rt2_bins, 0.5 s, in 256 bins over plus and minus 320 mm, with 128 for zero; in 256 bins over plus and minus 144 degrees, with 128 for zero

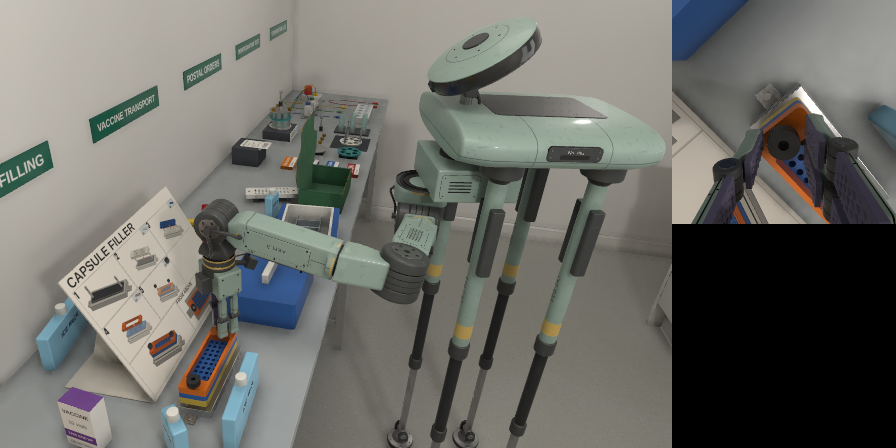R 695 246 92, 0 0 -100, -58 82 0, 33. Base. Camera 585 1128 820, -12 -87 -48, -99 10 6

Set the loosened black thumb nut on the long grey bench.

0 128 128 128 128 128 170 223 128 128 128
